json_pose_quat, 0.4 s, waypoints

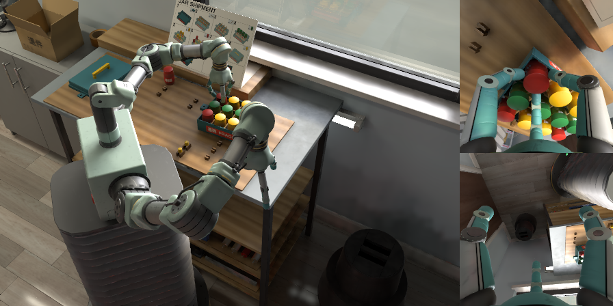R 377 -318 1274, 0 0 -100, 0 100 0, 142, tips 0 -82 147, 71 41 147, -71 41 147. L 511 426 972, 0 0 -100, 93 36 0, 45, tips 0 31 145, 27 -15 146, -26 -15 145. Base. Camera 37 -1173 2340, 21 66 -72, 95 -32 -2
{"right": {"position": [0.377, -0.318, 1.274], "rotation": [0.000, 0.000, 1.000, 0.001], "gripper": 0.142, "thumb": [0.000, -0.082, 0.147], "index": [0.071, 0.041, 0.147], "middle": [-0.071, 0.041, 0.147]}, "left": {"position": [0.511, 0.426, 0.972], "rotation": [0.002, 0.567, 0.824, -0.001], "gripper": 0.045, "thumb": [0.000, 0.031, 0.145], "index": [0.027, -0.015, 0.146], "middle": [-0.026, -0.015, 0.145]}, "base": [0.000, 0.000, 0.000]}

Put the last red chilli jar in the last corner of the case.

{"right": {"position": [0.377, -0.319, 1.274], "rotation": [0.001, 0.000, 1.000, 0.001]}, "left": {"position": [0.484, 0.470, 1.005], "rotation": [0.001, 0.549, 0.836, 0.003], "gripper": 0.069, "thumb": [0.000, 0.042, 0.146], "index": [0.037, -0.021, 0.147], "middle": [-0.036, -0.020, 0.146]}}
